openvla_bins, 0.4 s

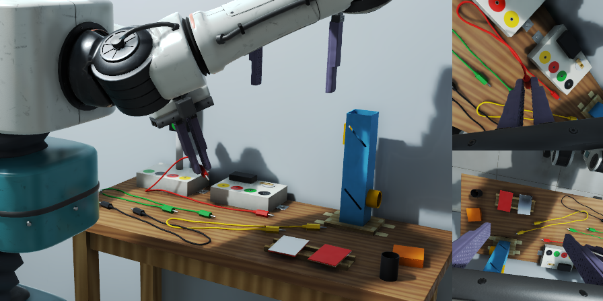R 117 -121 1153, -2 97 26, -89 -14 44, 128. L -54 32 1409, 30 90 33, 86 -40 31, 13. Base. Camera 493, 2 -97 -26

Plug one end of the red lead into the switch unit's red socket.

128 128 128 128 128 128 255 124 109 132 172 158 150 0 128 128 128
